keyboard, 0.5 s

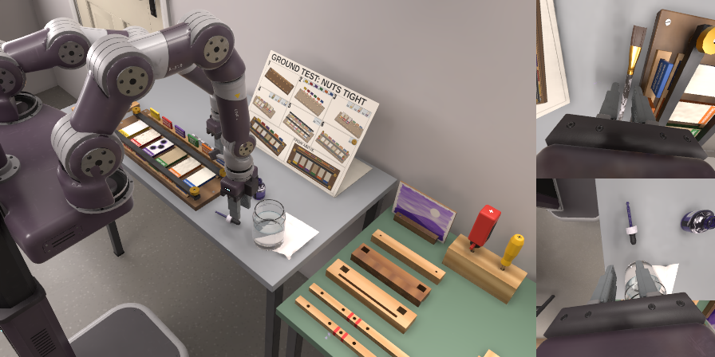R -53 904 869, 0 100 1, 54 0 84, 36. L -117 968 1190, 0 100 0, -72 0 -69, 25. Base. Camera 1828, 1 68 74, 100 -2 0

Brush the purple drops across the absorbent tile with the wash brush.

L> f13
